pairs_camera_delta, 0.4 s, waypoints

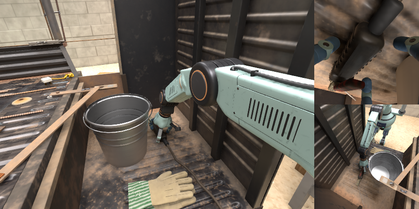R 12 154 878, -16 73 66, -92 13 -37, 84, tips 0 -50 147, 43 25 146, -43 25 146. Camera 593, -5 -88 -47

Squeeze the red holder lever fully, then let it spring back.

position x=-1 y=+3 z=+3 rotation rx=+0.2 ry=+0.0 rz=+0.1 grip=-14 thumb thumb_x=+0 thumb_y=+12 thumb_z=+0 index index_x=-10 index_y=-6 index_z=+0 middle middle_x=+10 middle_y=-6 middle_z=+0
